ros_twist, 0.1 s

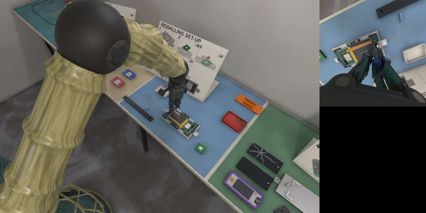R 751 -363 95, 0 0 -100, 83 56 0, 8. Base. Camera 218 -550 856, 52 26 -81, 44 -90 -1

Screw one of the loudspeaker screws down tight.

twist: {linear: {x: 0.023, y: 0.040, z: 0.000}, angular: {x: 0.05, y: -0.01, z: 2.11}}
gripper: {position: 0.007}
cmd_vel: {linear: {x: 0.000, y: 0.000}, angular: {z: 0.00}}
